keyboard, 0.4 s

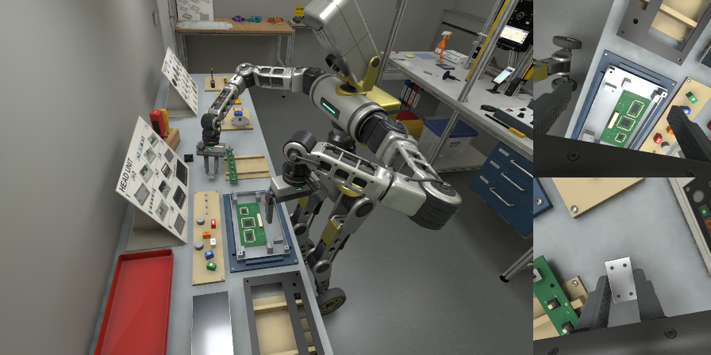R -194 755 930, -2 97 -25, -100 0 6, 27. L 91 552 515, 0 100 0, -93 0 -36, 110. Base. Camera 1645, 3 64 77, 100 -5 0

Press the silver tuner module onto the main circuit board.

R> d32 r38 s61 q2 x27
